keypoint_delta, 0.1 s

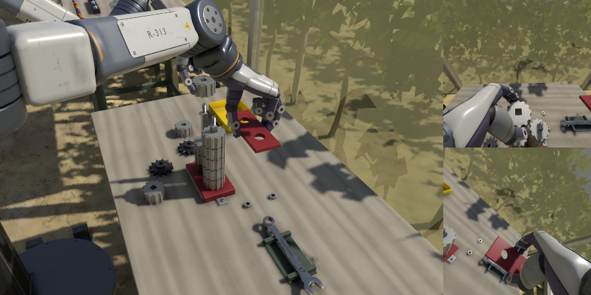R 63 375 555, 5 99 -13, 92 0 40, 45, tips 15 16 124, 23 76 126, 6 76 125, -10 43 56, -22 41 51. L -37 391 761, 36 82 -45, -78 0 -63, 50, tips 16 -13 124, 24 -77 125, 6 -79 125, -10 -43 56, -22 -42 51. Base. Camera 677, 1 61 79, 100 -1 0

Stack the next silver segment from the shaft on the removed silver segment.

R499499500515501506487501494t502521496i499489498m500490497r500500499l501499500 L492484521511501508489501490t502472494i499513497m500514496r499500501l501500500 B500500500
